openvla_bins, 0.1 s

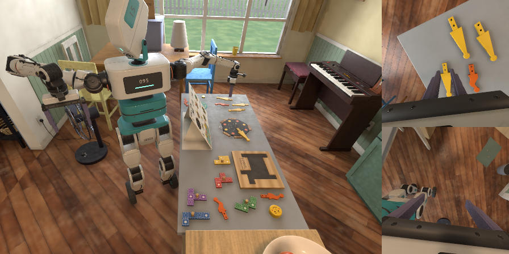R -543 -8 936, -3 78 62, -90 25 -36, 128. L 344 -282 1755, -3 78 62, -24 60 -76, 30. Base. Camera 917, 3 -78 -62

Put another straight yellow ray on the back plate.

128 128 128 128 128 128 255 129 131 130 128 128 128 59 128 128 128
